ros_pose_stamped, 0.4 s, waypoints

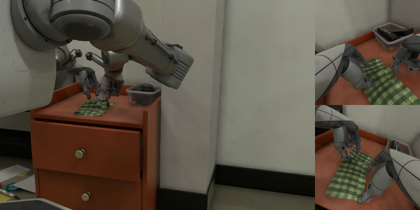R 665 210 449, -13 32 -94, 96 29 -3, 54, tips 9 -7 134, 16 80 136, 7 47 80, -11 43 71. L 704 300 454, 7 -34 -94, -98 -18 -1, 24, tips 14 -22 134, 16 -77 136, 7 -47 80, -10 -44 71. Camera -393 -686 789, 82 51 -25, 53 -85 2
right_pose: {position: {x: 0.6648, y: 0.2103, z: 0.4485}, orientation: {x: -0.590, y: -0.788, z: -0.092, w: 0.150}}
right_gripper: {position: 0.0538}
right_thumb: {thumb_x: 0.0092, thumb_y: -0.0066, thumb_z: 0.1338}
right_index: {index_x: 0.0162, index_y: 0.0799, index_z: 0.1356}
right_middle: {middle_x: 0.0067, middle_y: 0.0469, middle_z: 0.0800}
right_ring: {ring_x: -0.0107, ring_y: 0.0434, ring_z: 0.0710}
left_pose: {position: {x: 0.7040, y: 0.2997, z: 0.4536}, orientation: {x: 0.754, y: -0.633, z: 0.136, w: 0.109}}
left_gripper: {position: 0.0236}
left_thumb: {thumb_x: 0.0139, thumb_y: -0.0224, thumb_z: 0.1343}
left_index: {index_x: 0.0164, index_y: -0.0773, index_z: 0.1359}
left_middle: {middle_x: 0.0065, middle_y: -0.0472, middle_z: 0.0802}
left_ring: {ring_x: -0.0104, ring_y: -0.0436, ring_z: 0.0713}

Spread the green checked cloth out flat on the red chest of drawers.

right_pose: {position: {x: 0.6447, y: 0.2048, z: 0.4505}, orientation: {x: -0.552, y: -0.828, z: -0.050, w: 0.080}}
right_gripper: {position: 0.0445}
right_thumb: {thumb_x: 0.0099, thumb_y: -0.0018, thumb_z: 0.1337}
right_index: {index_x: 0.0165, index_y: 0.0744, index_z: 0.1354}
right_middle: {middle_x: 0.0067, middle_y: 0.0469, middle_z: 0.0806}
right_ring: {ring_x: -0.0106, ring_y: 0.0433, ring_z: 0.0711}
left_pose: {position: {x: 0.7331, y: 0.3003, z: 0.4536}, orientation: {x: 0.704, y: -0.704, z: 0.069, w: 0.062}}
left_gripper: {position: 0.0137}
left_thumb: {thumb_x: 0.0144, thumb_y: -0.0291, thumb_z: 0.1334}
left_index: {index_x: 0.0163, index_y: -0.0707, index_z: 0.1346}
left_middle: {middle_x: 0.0065, middle_y: -0.0473, middle_z: 0.0802}
left_ring: {ring_x: -0.0104, ring_y: -0.0436, ring_z: 0.0712}
